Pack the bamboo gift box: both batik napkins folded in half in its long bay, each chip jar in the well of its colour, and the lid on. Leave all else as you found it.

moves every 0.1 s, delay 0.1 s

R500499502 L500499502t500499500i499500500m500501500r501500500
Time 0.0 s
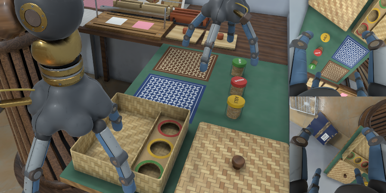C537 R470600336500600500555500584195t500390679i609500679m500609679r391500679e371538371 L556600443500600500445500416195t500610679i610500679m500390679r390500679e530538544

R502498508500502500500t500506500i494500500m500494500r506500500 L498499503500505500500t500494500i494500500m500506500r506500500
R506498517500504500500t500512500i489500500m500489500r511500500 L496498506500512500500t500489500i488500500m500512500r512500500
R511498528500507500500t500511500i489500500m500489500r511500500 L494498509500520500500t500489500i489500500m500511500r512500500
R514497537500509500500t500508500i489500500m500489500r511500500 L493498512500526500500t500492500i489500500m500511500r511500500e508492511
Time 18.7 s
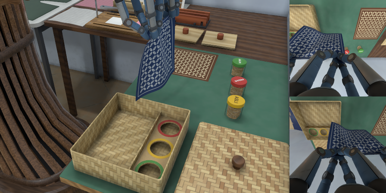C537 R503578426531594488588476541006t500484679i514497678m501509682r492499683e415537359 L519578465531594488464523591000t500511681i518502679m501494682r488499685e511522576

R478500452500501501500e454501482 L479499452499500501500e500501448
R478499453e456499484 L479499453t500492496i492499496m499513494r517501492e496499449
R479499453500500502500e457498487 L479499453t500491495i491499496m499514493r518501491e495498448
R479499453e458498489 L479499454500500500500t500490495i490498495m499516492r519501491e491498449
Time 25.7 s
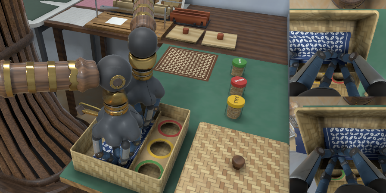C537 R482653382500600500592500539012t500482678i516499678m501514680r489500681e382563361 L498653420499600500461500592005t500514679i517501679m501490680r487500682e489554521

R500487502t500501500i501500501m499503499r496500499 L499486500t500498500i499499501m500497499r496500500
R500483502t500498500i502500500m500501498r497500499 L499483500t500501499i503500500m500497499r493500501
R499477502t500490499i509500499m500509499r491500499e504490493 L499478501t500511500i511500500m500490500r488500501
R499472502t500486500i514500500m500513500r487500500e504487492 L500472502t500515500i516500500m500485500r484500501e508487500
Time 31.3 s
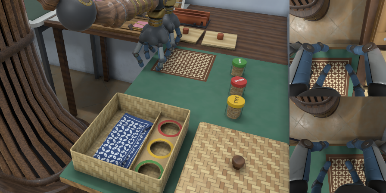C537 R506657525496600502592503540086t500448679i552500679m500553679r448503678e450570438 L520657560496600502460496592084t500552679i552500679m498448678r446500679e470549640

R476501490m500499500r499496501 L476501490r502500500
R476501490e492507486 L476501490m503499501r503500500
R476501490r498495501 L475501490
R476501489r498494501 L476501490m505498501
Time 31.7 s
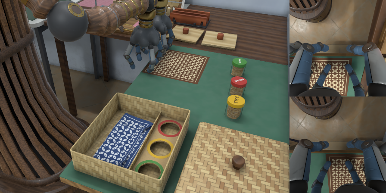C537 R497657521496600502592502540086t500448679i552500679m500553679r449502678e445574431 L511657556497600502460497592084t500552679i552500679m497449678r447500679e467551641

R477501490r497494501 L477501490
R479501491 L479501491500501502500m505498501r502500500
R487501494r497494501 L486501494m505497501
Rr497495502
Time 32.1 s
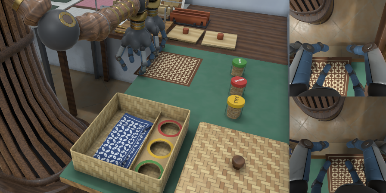C537 R490657517496600502592502540085t500448679i552500679m500552679r449500678e441577426 L504657552496600502461497592084t500552679i552500679m500448679r447500679e466553641

R497501499r497495502
Lm504497501
Rr496495501
hold
hold
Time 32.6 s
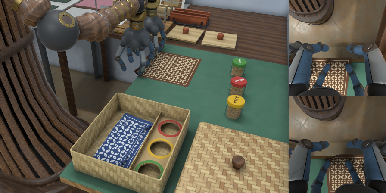C537 R490657518496600502592503540085t500448679i552500679m500552679r448500679e441577426 L504657552496600502461497592084t500552679i552500679m500448679r448500679e466553641

R498500499499501498500 L496500500499500498500m503497502
R497499499498501495500r496495501 L496499500498500495500
R496499499497501491500 L496499500497501491500
R497500498496500488500r500502500e499500498 L497500501496501488500r499500500
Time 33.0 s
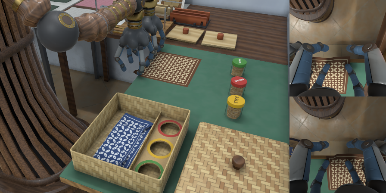C537 R489657517504600499592497539085t500448679i552500679m500552679r445496680e440578425 L504657552504600499461503592087t500552679i552500679m503446680r449500679e461554644

R497502498494500486500r502504499 L498502502494500486500m498501499
R497504498494500485500 L498504502493500485500m497502498
R496506499494500484500 L498505502493500484500r499500500
R496505499493500484500r501501500e500502505 L498505502493500483500
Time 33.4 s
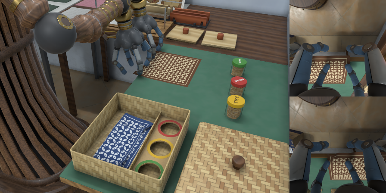C537 R489658516523597491590483540085t500448679i552500679m500552679r447499679e439578425 L504659553523597491463517591085t500552679i552500679m501447679r448500679e451556649

R496505498493500484500e502501508 L498505502493500483500
R497505498493500483500e500502509 L499505502494500484500
R497506498493500484500e499504511 L498505502494500484500e463510506
R498506498494500485500e499504512 L499506502494500484500e470506505
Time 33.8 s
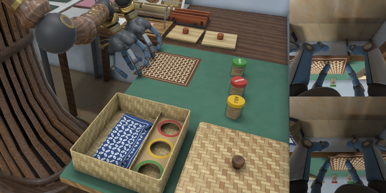C537 R489661515548586481582464543085t500448679i552500679m500552679r447500679e438580428 L505661554548586481470536588085t500552679i552500679m500448679r448500679e429563654

R505504496496500488500e501501508 L505505498495500488500e489503501
R514502492497500493500e504498503 L514502494497500493500e512500497
R519502490498500497500e505496500 L519501492498500497500e520500494
R519501491499500498500t500502500i499500500m500499500r502500500e504495499 L519501491499500498500t500499500i499500500m500501500r502500500e517502493
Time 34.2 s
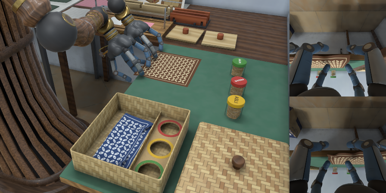C537 R495662512558578477577456546085t500448679i552500679m500552679r448500679e439579430 L511662552558578476475544586085t500552679i552500679m500448679r448500679e430563654

R511498495t500505500i495500500m500495500r505500500e503496499 L511498494t500495500i495500500m500504500r505500500e510501495
R501495499t500505500r505500500 L502494499e503499500
R497494501t500505500i495500500m500496500r505500500 L497493501t500495500i495500500m500504500r505500500
R497494500t500505500i495500500m500496500r505500500 L497494501t500495500i495500500m500504500r505500500
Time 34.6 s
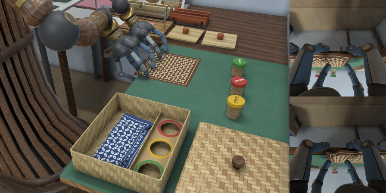C537 R498661512559577477577455546076t500453679i548500679m500548679r452500679e440578429 L514661551559577476476545586077t500548679i548500679m500451679r452500679e432564653

R498494500t500505500i495500500m500496500r505500500 L497494500t500495500i495500500m500504500r505500500
R498494500t500505500i495500500m500496500r505500500 L498494500t500495500i495500500m500504500r505500500
R497494500t500505500i495500500m500496500r505500500 L498495500t500495500i495500500m500504500r505500500
R497494500t500505500i495500500m500496500r505500500 L497494500t500495500i495500500m500504500r505500500
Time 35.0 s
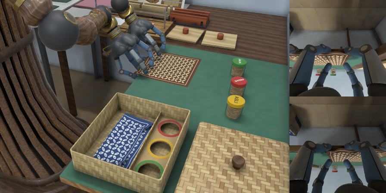C537 R497659512559577477577455546064t500460679i542500679m500543679r459500679e440578429 L513659551559577476476545586064t500540679i542500679m500456679r459500679e431562654

R498494500501500501500t500505500i495500500m500496500r505500500 L497494500500500501500t500495500i495500500m500504500r505500500
R498494500t500505500i495500500m500496500r505500500 L498494500t500495500i495500500m500504500r505500500
R498496499501500502500t500505500i495500500m500496500r505500500 L498496500501500502500t500495500i495500500m500504500r505500500
R498498499t500505500i495500500m500496500r505500500 Lt500495500i495500500m500504500r505500500
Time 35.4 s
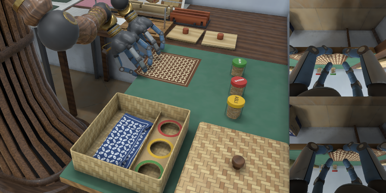C537 R496657512557579478578456545052t500467679i536500679m500538679r465500679e440578428 L512657551557579477475544586053t500534679i536500679m500461679r465500679e433560655

R498499500501500502500t500505500i495500500m500496500r505500500 L498499500501500502500t500495500i495500500m500504500r505500500
R497500500501500502500t500505500i495500500m500496500r505500500 L498499500501500502500t500495500i495500500m500504500r505500500
R498499500501500502500t500505500i495500500m500495500r505500500 L498499500501500502500t500495500i495500500m500504500r505500500
R498499500500500502500t500505500i495500500m500495500r505500500 L498499500501500502500t500495500i495500500m500504500r505500500
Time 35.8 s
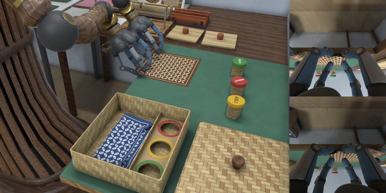C537 R496657512555581479579458545041t500473679i530500679m500534679r470500679e440578427 L511657551555581478474542587042t500527679i530500679m500466679r471500679e435559655

R498499500500500502500t500505500i495500500m500495500r506500500 L498498500501500502500t500495500i495500500m500504500r505500500
R498499500501500502500t500505500i495500500m500495500r506500500 L499498500501500502500t500495500i495500500m500504500r506500500
Rt500505500i495500500m500495500r506500500 L498499500501500502500t500495500i495500500m500504500r506500500
R498499500501500502500t500505500i495500500m500495500r506500500 L498499499501500502500t500495500i494500500m500505500r506500500
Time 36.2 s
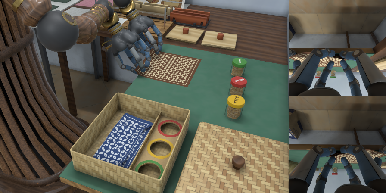C537 R495657512553582479580460544028t500480679i524500679m500528679r477500679e440578427 L511657552552583479472540587031t500521679i524500679m500470679r477500679e438557655

R498500500501500502500t500505500i494500500m500495500r506500500 L498499499501500502500t500495500i494500500m500505500r506500500
R498500500501500502500t500505500i494500500m500495500r506500500 L498500500501500502500t500495500i497500500m500505500r506500500
R498500500501500502500t500505500i494500500m500495500r507500500 L498500500501500502500t500495500i500500499m500505500r506500499
R498500500501500502500t500505500i494500499m500495500r507500499 Lt500499500m500505500r507500499
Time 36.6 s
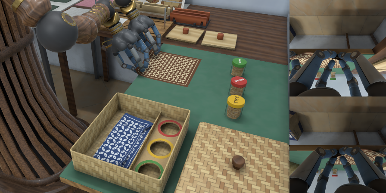C537 R495657513550584480581462544018t500485679i518500679m500523679r483500680e440578426 L511657552550584480471538588020t500515679i519500679m500475679r483500680e440556655

R498500499501500502500t500505500i494500499m500495500r507500499 L498500500501500501500t500501500m500505500r506500500
R498499499501500502500t500506500i494500500m500494500r507500499e503497500 L498500500501500502500m500505500r505500500
R499499500t500506500i495500500m500494500r508499499 L499499499501500502500m500505500r506500500
R500499500501500501500t500508499i494500499m500494499r510498500 L500498499501500502500m500505500r508500501
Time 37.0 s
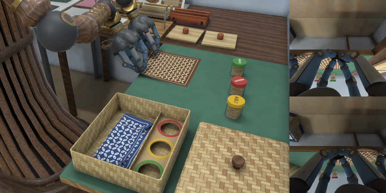C537 R494657513547586481583464543007t500489681i513500680m500516679r487502681e440577426 L510658552548586481470536588015t500516679i521500679m500481679r489500680e442555654

R500499499t500509499i498500499m500494500r511498499 Lm500506500r508500501
R500498498500500501500t500507498m500493499r506498495 L499498500m500506499r508500498
R505491497501500503500t500504496m500492499 L503491498501500502500m499507499r507500497
R511482494502500505500t500504496m500490500 L509482495502500505500m499507499
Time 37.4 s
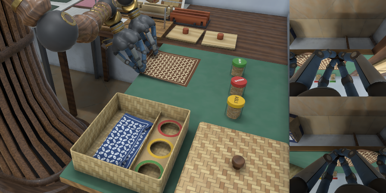C537 R494657513545587482583466543002t500491683i514500681m500513681r488504683e440577426 L510657552546587482469535589012t500517680i521500679m502486680r494500682e444554654

R515475492503500507500m500490499 L514475493503500508500m498508499r502500499
R515473493503500508500t500508497i493501497m500490496r509497496e510486492 L515473493504500508500m498510500
R514473493503500507500t500511495i489501494m499488491r514497494e511486493 L514473493503500507500m498512498
R511476495503500506500t500514493i484501492m499483488r519497491e509488495 L511476494503500507500t500496498i498500499m498512495r504500498
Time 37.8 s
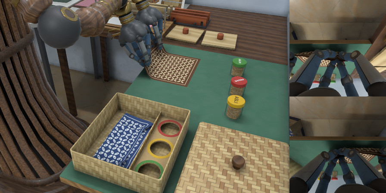C537 R501647510536592486587473542000t500491682i513499681m501511684r488503682e443573422 L516647549537592485466528590011t500518680i521500679m502487684r495500681e458545652

R506485497502500504500t500515493i484501491m499481488r520497490 L506484496t500493496i494500497m498514490r510499495
R502494498 Lt500489495i489500495m498518488r515499493
L500499500500500500500t500489494i490500495m497519487r515499492
hold
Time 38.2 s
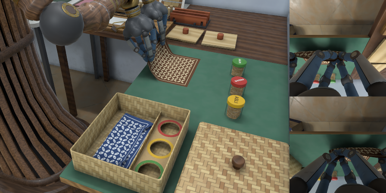C537 R503642509531594488588476541000t500492682i513500680m501512683r488504682e446569420 L519642548532594487465524590009t500517680i515501676m503488682r496500681e465538649

Lm497519489
hold
hold
hold
R498500499 Lt500490495
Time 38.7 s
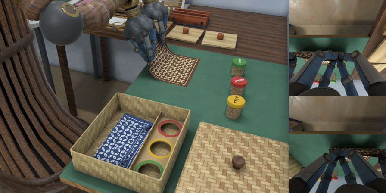C537 R503642509531594488588476541000t500493682i513500680m501512683r488504682e445569420 L519642548532594487465524590009t500517679i514501675m503488682r496500681e466538649

hold
hold
R499499499
Lr515500492
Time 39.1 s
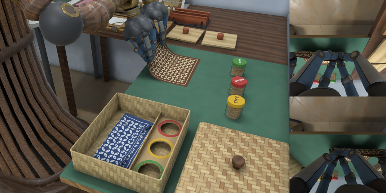C537 R503642509531594488588476541000t500493682i513500680m501512683r488504682e445570420 L519642548532594487465524590009t500516680i514501675m503488682r496500681e466538649

R501497499 L500497498
R508488496 L507488495500500501500
R516478492500501501500 L516478492
R525469488501501502500 L524469489501500502500
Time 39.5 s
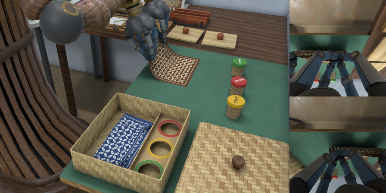C537 R507637508531594488588477541000t500493682i513500680m501512683r488504682e447567419 L523637547531594487465524590009t500516680i514501675m503488682r496500681e469535648

R530463486501500503500e516476495 L529463487501500503500
R532459486501500503500e518473496 L532459486501500503500
R532458486501500502500e517473498 L532458485501500502500
R531457486501500502500i484500491e515474498 L530458485501500502500
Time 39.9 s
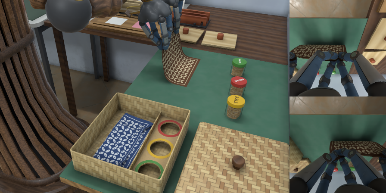C537 R521621502527596489589480540000t500493682i513500680m501512683r488504682e454557417 L537620541527596489463521591009t500516680i514501675m503488682r496500681e481523642

R528455486e514474498 L527456486
R520453486e512474496 L521453486e518472486
R511450485e510474493 L512450485500500499500e514472491
R502448485499500497500e507476489 L502448485499500497500e508474494
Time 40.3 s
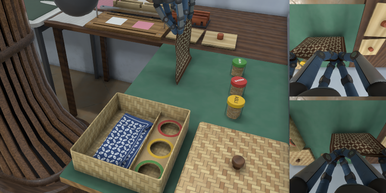C537 R531600496526596490589480540000t500493682i513500680m501512683r488504682e459545414 L546600535526596489463520591009t500516680i514501675m503488682r496500681e488511636

R495449483498501496500e504479486 L494449483499500496500e506476495
R489455475498501496500e499479477 L488454475499500496500e510480489
R484463466499500497500e495470465 L485464466499500497500e515485481
R481477457e488467455 L482478457e521492471
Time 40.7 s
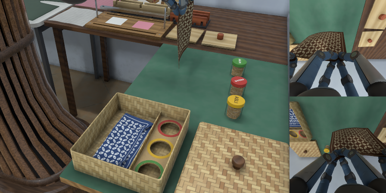C537 R527580485532594488588476540000t500493682i513500680m501512683r488504682e458535403 L543581525531594488464523590009t500516680i514501675m503488682r496500681e492501632

R479489451e481474453 L479489451e525499463
R478498448e474489456 L478496449e525503458
R478500449e469500459 L478498449e524503455
R477500450e466503461 L477499450e522504453
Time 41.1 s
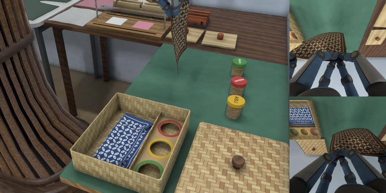C537 R519578464532594488588475540000t500493682i513500680m501512683r488504682e447528382 L534578503531594488464523590009t500516680i514501675m503488682r496500681e503500615

R476500450e464502463 L477499450e520505451
R477500450500500502500 L478499450e518503448
R478499449 L478499450500500501500e516503447
R478499449e458504470 L478500450e512505446
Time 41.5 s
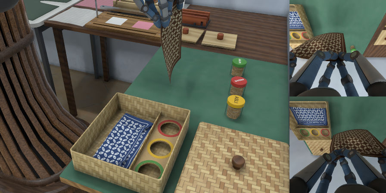C537 R510578445531594488588476541000t500493682i513500680m501512683r488504682e434529369 L526578484531594488464523590009t500516680i514501675m503488682r496500681e509501598

R478499450e456500472 L478499450e510505446
R478499451e455498474 L477499450e507504445
R477501451500501501500e454500476 L477500451e504505445
R478499451e454499479 L479498451e501504446
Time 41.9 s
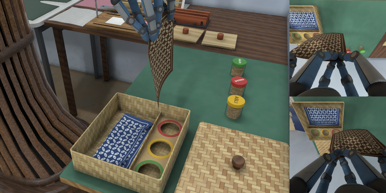C537 R501578422531595488588477540000t500493682i513500680m501512683r488504682e414530356 L517578461530595488464522591009t500516680i514501675m503488682r496500681e514502575

R479499451e454499482 L479499451e498504446
R478499452500500501500e454499485 L478500452e495504447
R478499452e454499487 L478499452500501501500e492503448
R479499453e456498490 L479498453e490503449
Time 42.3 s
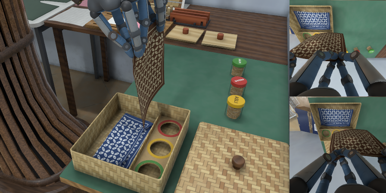C537 R491578397529595489589477540000t500493682i513500680m501512683r488504682e387529346 L507578436529595489464522591009t500516680i514501675m503488682r496500681e512503545

R480499456499500501500 L481499457e488502452
R484499465 L484499466
R489499477 L489499477
R495498490 L495499490
